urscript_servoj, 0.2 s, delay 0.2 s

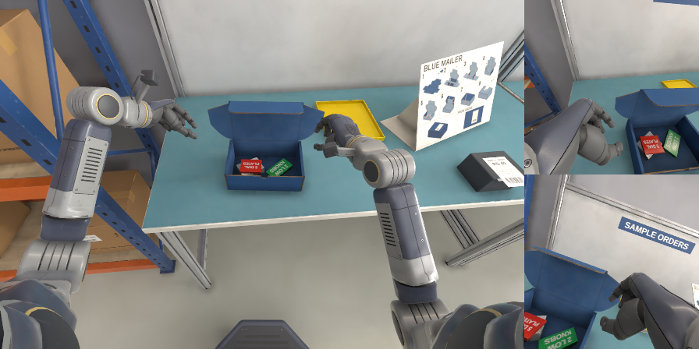R joints 43 25 -48 108 23 -53 21, 582 -151 1097, 48 36 -80, 87 -7 49, 17, tips 15 24 125, 15 70 125, 7 43 74, -10 40 66, -21 40 59. L joints 43 51 -44 89 53 -78 40, 596 192 1113, 5 -60 -80, -98 -19 7, 17, tips 15 -24 125, 16 -68 125, 6 -44 74, -10 -41 66, -21 -39 60. Torso joints 681. Base. Head 0 52. Camera 109 1 1535, 62 0 -79, 0 -100 0
servoj([0.7564, 0.4313, -0.8376, 1.8861, 0.3998, -0.9307, 0.3585]) # right
rq_move(209) # right
set_thumb([0.015, 0.024, 0.125]) # right
set_index([0.015, 0.070, 0.125]) # right
set_middle([0.007, 0.043, 0.074]) # right
set_ring([-0.010, 0.040, 0.066]) # right
set_little([-0.021, 0.040, 0.059]) # right
servoj([0.7526, 0.8943, -0.7691, 1.5495, 0.9270, -1.3536, 0.7025]) # left
rq_move(211) # left
set_thumb([0.015, -0.024, 0.125]) # left
set_index([0.016, -0.068, 0.125]) # left
set_middle([0.006, -0.044, 0.074]) # left
set_ring([-0.010, -0.041, 0.066]) # left
set_little([-0.021, -0.039, 0.060]) # left
set_torso([0.681])
set_base([0.000, 0.000, 0.0000])
set_head([0.0033, 0.9028])

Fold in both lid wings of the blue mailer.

servoj([0.7326, 0.6374, -0.7155, 1.7596, 0.6345, -1.1501, 0.5179]) # right
set_thumb([0.016, 0.025, 0.124]) # right
set_index([0.015, 0.069, 0.125]) # right
set_ring([-0.010, 0.040, 0.065]) # right
servoj([0.6365, 0.9988, -0.7242, 1.2946, 0.9630, -1.1758, 0.6191]) # left
rq_move(209) # left
set_index([0.015, -0.069, 0.125]) # left
set_base([0.000, 0.000, 0.0001])
